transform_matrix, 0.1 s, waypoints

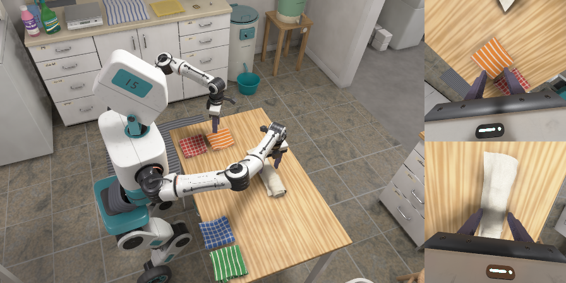R 595 -227 841, 0 0 -100, 99 -12 0, 73. L 464 69 912, 0 0 -100, -60 -80 0, 51. Base. Camera -67 -938 2077, 30 59 -75, 89 -45 1
right matrix: 0.119 0.993 -0.005 0.595 0.993 -0.119 -0.002 -0.227 -0.002 -0.005 -1.000 0.841; gripper: 0.073
left matrix: 0.799 -0.601 0.005 0.464 -0.601 -0.799 0.000 0.069 0.004 -0.003 -1.000 0.912; gripper: 0.051
base: 0.000 0.000 0.000

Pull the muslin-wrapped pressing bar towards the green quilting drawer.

right matrix: 0.127 0.992 -0.003 0.593 0.992 -0.127 -0.002 -0.226 -0.003 -0.003 -1.000 0.817
left matrix: 0.803 -0.596 0.003 0.465 -0.596 -0.803 0.001 0.069 0.002 -0.003 -1.000 0.912
